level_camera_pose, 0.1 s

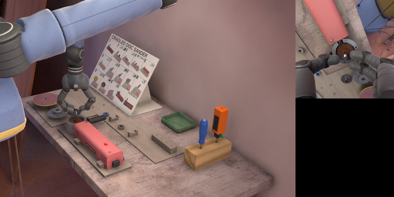R -260 919 1696, 1 100 0, -100 1 -10, 21, tips 0 -23 159, 15 21 160, -15 21 160. Base. Camera 1026, 2 45 89, 100 -5 0
R435730674501600500400501490021t500500500i500500500m500500500 B500500500

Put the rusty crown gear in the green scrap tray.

R435737674501600500400501491021
